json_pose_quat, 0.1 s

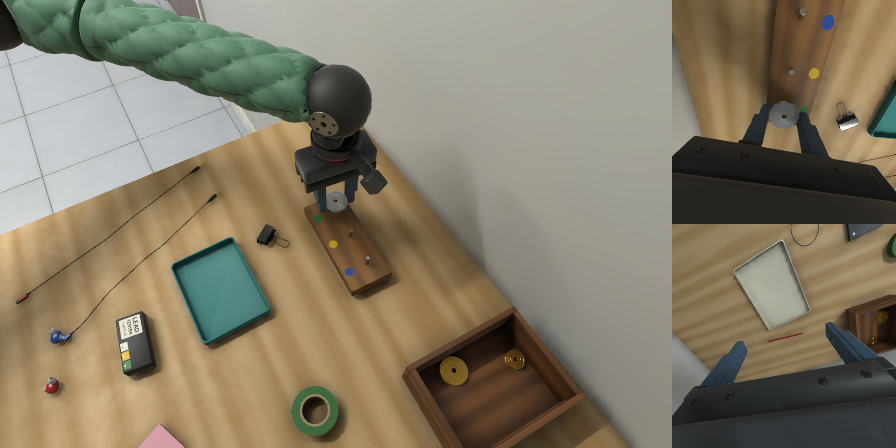R 822 -333 261, 0 0 -100, 0 100 0, 110. L 881 289 60, 0 0 -100, -100 -5 0, 39. Base. Camera 735 -101 655, 19 49 -85, 94 -35 0
{"right": {"position": [0.822, -0.333, 0.261], "rotation": [0.001, 0.000, -1.000, 0.000], "gripper": 0.110}, "left": {"position": [0.881, 0.289, 0.060], "rotation": [0.002, 0.726, -0.688, -0.001], "gripper": 0.039}, "base": [0.000, 0.000, 0.000]}

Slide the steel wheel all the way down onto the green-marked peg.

{"right": {"position": [0.823, -0.333, 0.261]}, "left": {"position": [0.880, 0.288, 0.057], "gripper": 0.029}}
